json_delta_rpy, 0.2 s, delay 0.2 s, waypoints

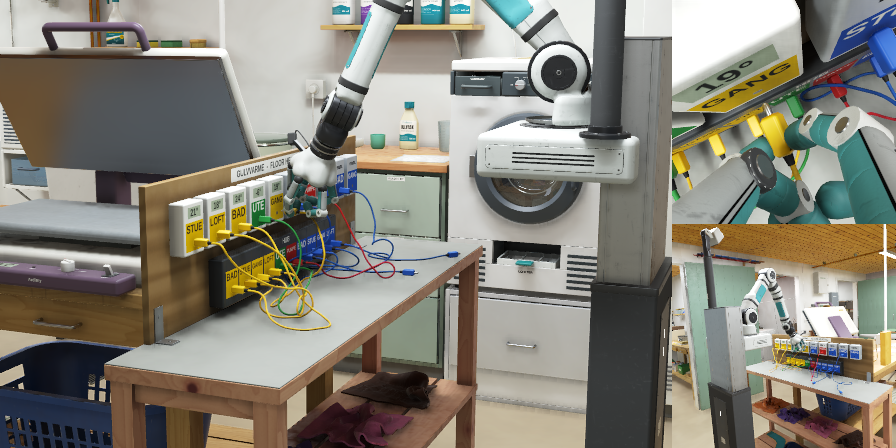R 607 47 182, 49 -14 -86, -87 -19 -46, 39, tips 0 28 100, 11 -1 143, 16 22 108, -16 22 108, -14 -3 145. Base. Camera -346 2102 562, 38 -91 -18, -92 -38 0

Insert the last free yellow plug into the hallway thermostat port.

{"arm": {"position": {"x": 7.5, "y": 1.3, "z": -5.5}, "rotation": {"roll": 0.0, "pitch": -2.1, "yaw": 0.7}, "grip": 0.24, "thumb": {"thumb_x": 0.0, "thumb_y": -0.1, "thumb_z": 0.1}, "index": {"index_x": -11.1, "index_y": -0.3, "index_z": -5.8}, "middle": {"middle_x": 0.1, "middle_y": 0.1, "middle_z": 0.2}, "ring": {"ring_x": 0.2, "ring_y": 0.3, "ring_z": -0.7}, "little": {"little_x": 12.2, "little_y": 1.4, "little_z": -7.0}}, "base": {"forward": 0.0, "left": -0.3, "turn_left": 0.0}}
